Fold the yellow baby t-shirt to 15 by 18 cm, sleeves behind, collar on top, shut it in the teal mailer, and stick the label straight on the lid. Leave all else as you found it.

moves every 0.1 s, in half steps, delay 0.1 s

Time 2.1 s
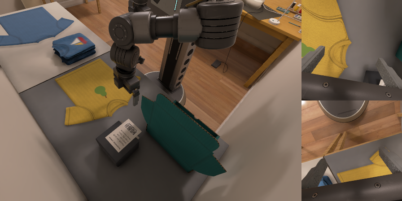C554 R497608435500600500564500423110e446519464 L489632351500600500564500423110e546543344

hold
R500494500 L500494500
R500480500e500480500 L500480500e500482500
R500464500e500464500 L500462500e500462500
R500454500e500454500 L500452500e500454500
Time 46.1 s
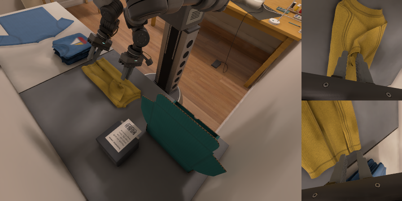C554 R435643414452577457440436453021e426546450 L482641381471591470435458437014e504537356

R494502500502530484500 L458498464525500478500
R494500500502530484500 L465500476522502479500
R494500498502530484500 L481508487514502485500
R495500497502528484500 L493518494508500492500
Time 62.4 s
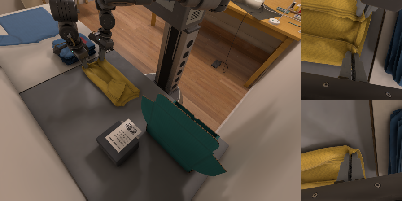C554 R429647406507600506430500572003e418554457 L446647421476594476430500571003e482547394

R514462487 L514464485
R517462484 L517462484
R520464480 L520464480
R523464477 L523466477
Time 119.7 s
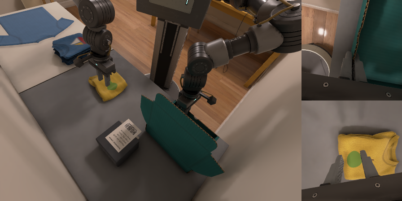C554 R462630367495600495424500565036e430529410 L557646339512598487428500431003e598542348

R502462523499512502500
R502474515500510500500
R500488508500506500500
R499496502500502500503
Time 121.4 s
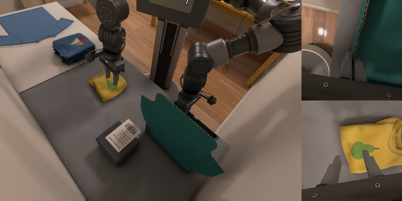C554 R471632369489599490431499572045e437531406 L557646339512598487428500431003e598542348

R509542496
R502542499
R500538500
R500536500
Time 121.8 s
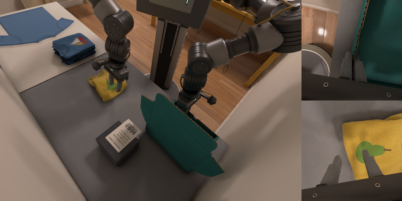C554 R473642367488599489431500572045e441537403 L557646339512598487428500431003e598542348

R500528500
R500518500
R499508502
hold
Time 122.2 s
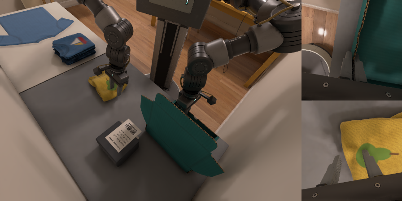C554 R473648367488599488431500572045e441542402 L557646339512598487428500431003e598542348

R500500500
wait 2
R500502500
R500504500
R500506500
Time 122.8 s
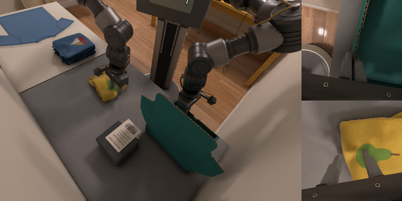C554 R473648367488599488431500572045e441543402 L557646339512598487428500431003e598542348

R500506500
R498506499
R498506499499500502494
R498506499
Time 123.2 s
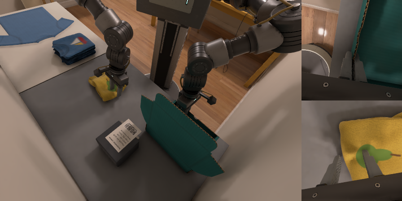C554 R473650367488599488431500572045e441544401 L557646339512598487428500431003e598542348

R500506500500500500500
R500506500
R500506500500500500495
R500506500
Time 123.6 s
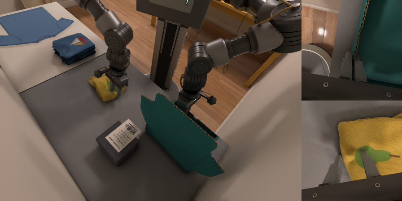C554 R473651367487598488431499572039e442545401 L557646339512598487428500431003e598542348

R501506498
R501506498500500500497
hold
hold
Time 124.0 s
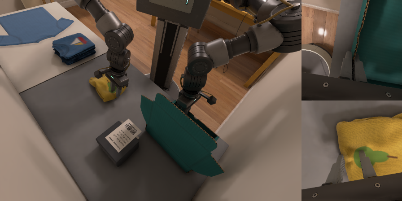C554 R473652367487598489431499572031e442545401 L557646339512598487428500431003e597542348

R498504499499500498496
R498506499
R501506498498500499494
hold
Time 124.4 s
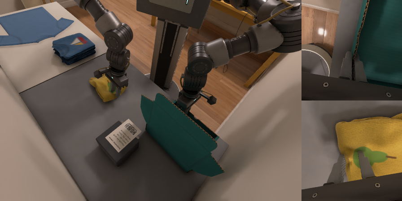C554 R473652367487599488431499572028e441545401 L557646339512598487428500431003e598542348

R501506498500500500494
hold
R500506500501500498494
hold
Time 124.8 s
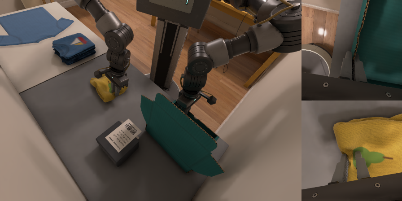C554 R473652367487598489431499572017e442545401 L557646339512598487428500431003e598542348

R501506498498500499496
hold
hold
hold
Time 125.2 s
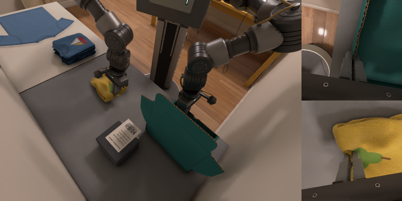C554 R473652367487598488431499572006e442545401 L557646339512598487428500431003e598542348

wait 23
R500508500
hold
R501506498
hold
hold
hold
R500506500
hold
hold
hold
hold
hold
hold
hold
hold
hold
hold
R501508498
hold
R500506500
hold
hold
hold
hold
hold
hold
hold
hold
hold
hold
hold
R501502498501500498500
R501498498
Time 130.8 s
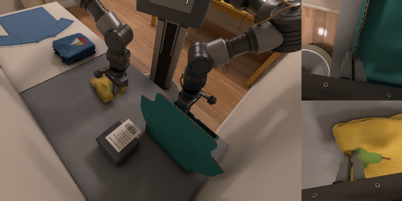C554 R473652367487598488431499572006e442545401 L557646339512598487428500431003e598542348

R500490500501500498495
R500482500
R500476500
R499474502
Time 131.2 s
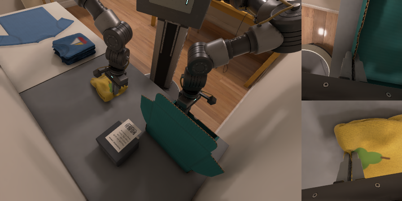C554 R473649367488599489431500572003e441544402 L557646339512598487428500431003e598542348

R499468502
R497464503
R497458505
R496452507
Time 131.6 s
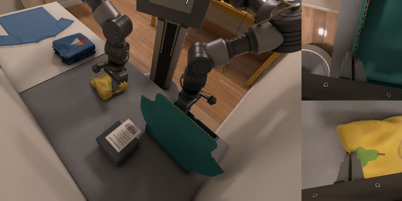C554 R472643367488599488431500572003e440539403 L557646339512598487428500431003e598542348

R495448509
R495448509
R495452509
R494460507e494464513
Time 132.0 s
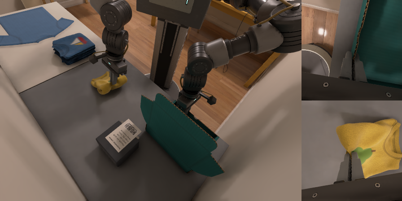C554 R472632369488599488431500572003e437531406 L557646339512598487428500431003e598542348

R497468505
R499478504
R499490502
hold
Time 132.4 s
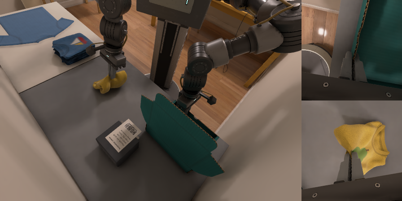C554 R471625370488599488431500572003e436525408 L557646339512598487428500431003e598542348

hold
hold
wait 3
R499492502
R499482502
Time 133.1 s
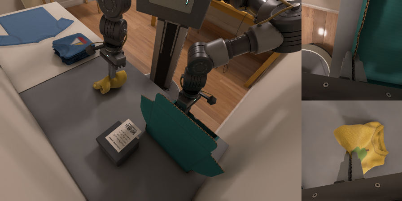C554 R471625370488599489431500572003e436525408 L557646339512598487428500431003e598542348

R499470504
R497460505
R497452505
R496448507
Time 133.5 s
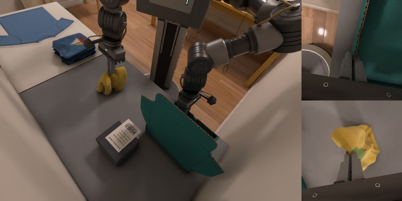C554 R470618371488599488431500572003e435521410 L557646339512598487428500431003e598542348

R496448507
R494450509
R494456509500500500500
R493466511e495470519
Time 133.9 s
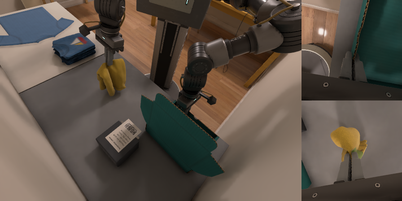C554 R469607372488599488431500572003e434514414 L557646339512598487428500431003e598542348

R491476516 L498500501
R490480520 L497500505
R486486529 L492500508
R480486536 L488500513
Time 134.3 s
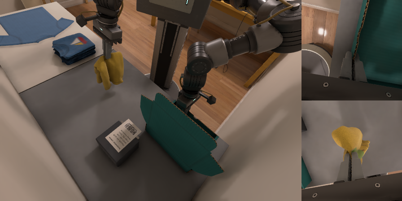C554 R467602376488599488431500572003e432509418 L557646340512598487428500431003e597542348

R476488543 L483500518
R477488548 L482500520
R475490547 L479500523
R475492547 L477498525
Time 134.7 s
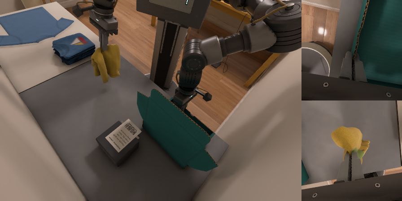C554 R463599385488599488431501572003e426506424 L553646343512598487428500431003e594542348

R475496545 L472498528
R477496541 L469500531
R477498539 L466500534
R475500539 L465500536
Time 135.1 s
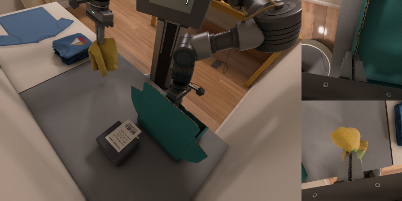C554 R458598395488599488431500572003e419505431 L547646350512598487428500431003e588543348

R475500539e477494531 L463498538
R475500539 L462498540
R475498539 L462500542e452498510
R475500539 L462500542
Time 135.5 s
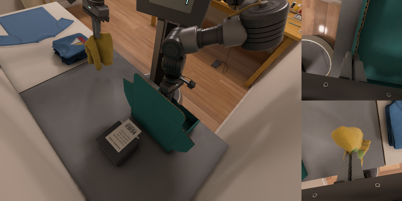C554 R452598403488599488431500572003e413504438 L540646358512598487428500431003e579544350

R476500535 L458498542
R477500533 L458498542
R480500528 L458500542
R485500525 L457500544
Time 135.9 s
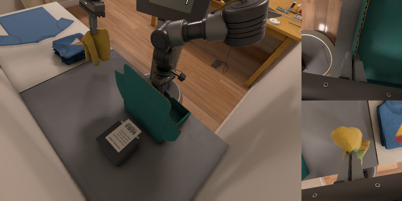C554 R447598410488599488431500572003e408505445 L531645367512598487428500431003e568544353

R489500518 L457500544e447494521
R493498511 L459500543e441478528
L459498543e442482530
R499500502 L460498541e452494526
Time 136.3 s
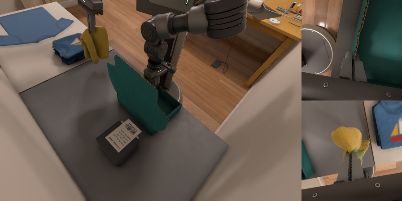C554 R445598413488599488431500572003e405506449 L522646376512598487428500431003e556543358

L461498539e456502525
L463500538e455504527
L462500540
L465500538
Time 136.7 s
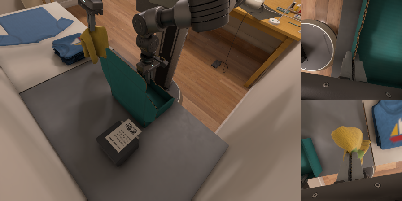C554 R445598414488599488431500572003e405506449 L514645385512598487428500431003e546543364

R500500500 L466498534
L469498531
L473500530
L474500526
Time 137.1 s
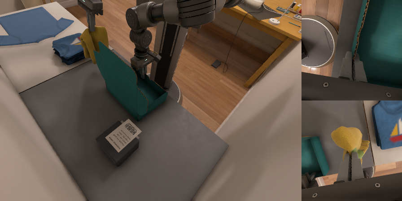C554 R445599413488599488431500572003e405506449 L507645392512598487428500431003e539544369

L477500525
L480498521
L485498517
L488500513
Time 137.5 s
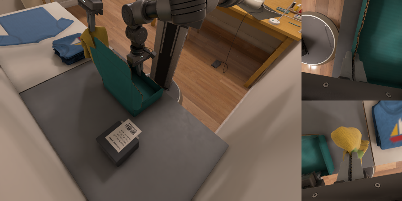C554 R445599414488599488431500572003e405506449 L502645397512598487428500431003e534545374

L492500508
L495500505
hold
L499500502
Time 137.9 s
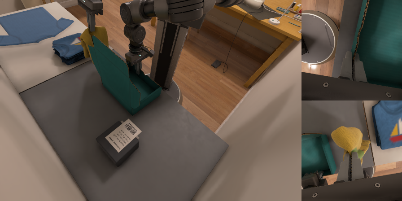C554 R445599413488599488431500572003e405506449 L500645399512598487428500431003e532545376

hold
hold
L500498500500500500510
L500498500500500500521
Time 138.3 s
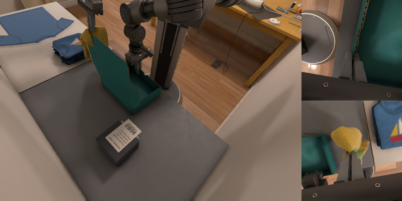C554 R445599413488599488431500572003e405506449 L500645399512598487428500431003e531545376

hold
L500498500502500501513
L500488500
L500474500
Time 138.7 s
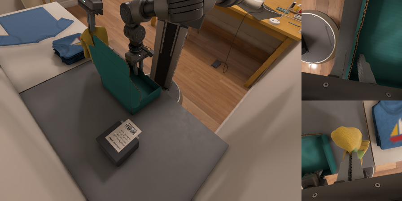C554 R445599414488599488431500572003e405506449 L500645399512599488428500431026e532545376

L502458501
L502448501e505446505
L500444500e506438508
L501448498500500500503
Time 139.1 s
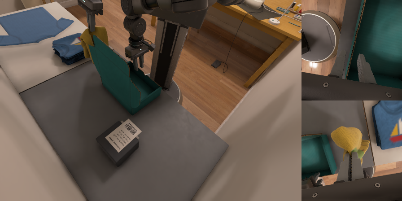C554 R445599413488599488431500572003e405506449 L500636399512599488428500431026e533538375

L504458493505500505500
L509464484511500511500
L518468470515500514500
R502498499499500502500 L529470454517500515500
